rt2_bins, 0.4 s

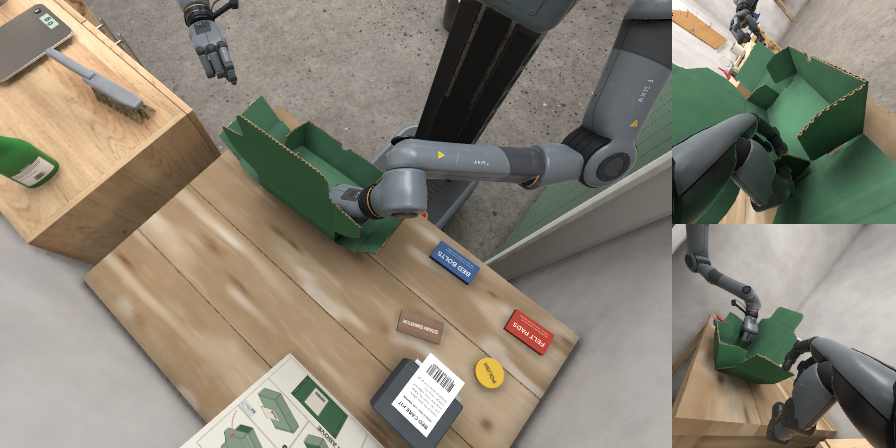R 472 -369 116, 29 55 -78, 38 69 62, 29, tips 17 15 109, 27 78 112, 6 43 77, -13 40 68. L 532 32 36, 25 4 -97, -13 99 0, 0, tips 18 -31 108, 24 -47 107, 6 -45 60, -14 -43 56. Base. Camera 733 212 754, -24 -24 -94, -67 75 -2

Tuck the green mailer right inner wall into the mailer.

0 128 128 128 128 128 128 0 128 109 134 129 145 132 128 173 158 125 176 167 128 128 128 128 128 128 255 128 128 128 128 128 128 128 128 128 128 128 128 128 128 128
